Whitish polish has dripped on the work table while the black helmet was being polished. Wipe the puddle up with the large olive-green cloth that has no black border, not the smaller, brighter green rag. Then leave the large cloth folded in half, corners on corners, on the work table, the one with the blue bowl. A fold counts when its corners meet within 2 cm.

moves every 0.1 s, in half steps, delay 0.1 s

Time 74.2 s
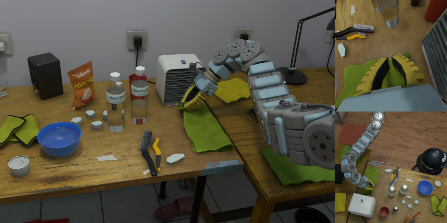C534 R530661505442579481470500595008e584612463

R488500501
R494500500
R496500500
hold
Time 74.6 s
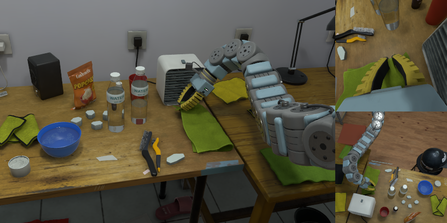C534 R527661505442579481470501595008e582612463

hold
hold
R502498502500500500503
R502494502
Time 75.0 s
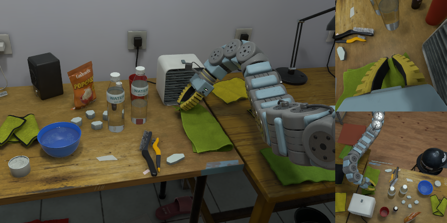C534 R527661505442579481470501595009e581612463

R502492502
R500492502500500500497
R500492502
R500492502
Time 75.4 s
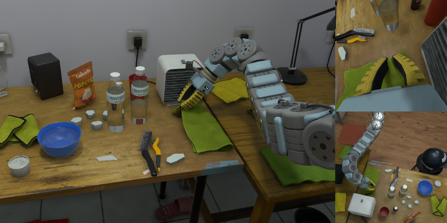C534 R527659505442579481470500595011e582611463

hold
R500498500
hold
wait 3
R500502502
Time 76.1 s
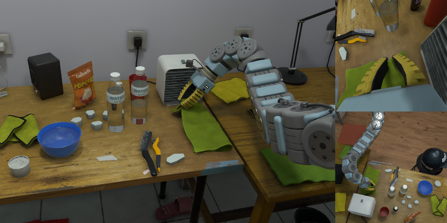C534 R527659505442579481470500595011e582610464

R498506504
R496508506
R496512508
R497514510
